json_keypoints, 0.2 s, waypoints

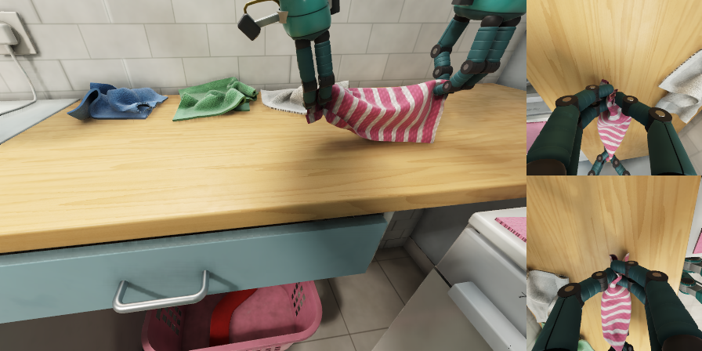R 506 -372 974, 12 -3 -99, -99 12 -12, 0, tips 0 -5 142, 12 3 144, -12 7 145. L 534 -164 959, 11 -28 -95, 98 -11 15, 0, tips 0 7 143, 12 -9 144, -12 -9 145. Base. Head -11 35. Camera 195 -17 1059, 80 -16 -57, -19 -98 0
{"right": {"points": [491.8, -369.2, 1092.8, 516.2, -373.4, 974.9, 496.5, -371.0, 972.5], "thumb": [0.0, -5.0, 142.5], "index": [11.5, 3.1, 143.7], "middle": [-11.5, 7.2, 145.0]}, "left": {"points": [520.9, -130.1, 1073.8, 543.9, -164.7, 960.8, 524.2, -162.4, 957.9], "thumb": [0.0, 6.9, 143.2], "index": [11.5, -8.8, 144.4], "middle": [-11.5, -8.6, 145.1]}, "base": [0.0, 0.0, 0.000], "head": [-0.193, 0.609]}

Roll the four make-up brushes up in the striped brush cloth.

{"right": {"points": [485.3, -368.7, 1084.8, 510.4, -373.0, 967.1, 490.7, -370.6, 964.6], "thumb": [0.0, 13.1, 131.7], "index": [11.5, -9.5, 136.7], "middle": [-11.5, -9.4, 137.2]}, "left": {"points": [512.9, -130.2, 1066.4, 537.2, -163.8, 953.3, 517.6, -161.6, 950.2], "thumb": [0.0, -12.8, 131.2], "index": [11.5, 6.3, 137.2], "middle": [-11.5, 7.3, 137.3]}, "base": [0.1, 0.0, 0.000]}
